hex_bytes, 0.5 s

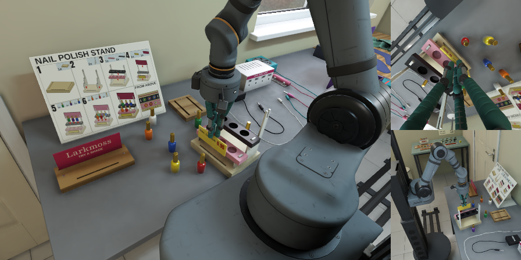R 90 458 545, 4 100 3, -74 5 -67, 9. Base. Camera 582, 5 64 77, 100 -8 0

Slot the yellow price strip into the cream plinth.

81A7D693A800800800FF0800800800
